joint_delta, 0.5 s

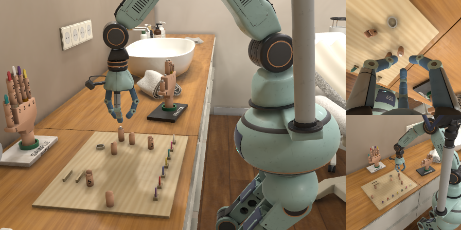R joints -15 23 108 -3 41 103, 436 123 90, 0 0 -100, 9 -100 0, 29, tips 0 -23 147, 19 12 146, -20 11 147. Torso joints 272. Base. Camera 150 1108 482, 12 -93 -36, -99 -12 -1

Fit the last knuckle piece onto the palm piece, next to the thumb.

R493515494506486500501i500500500m500500500 B500500500
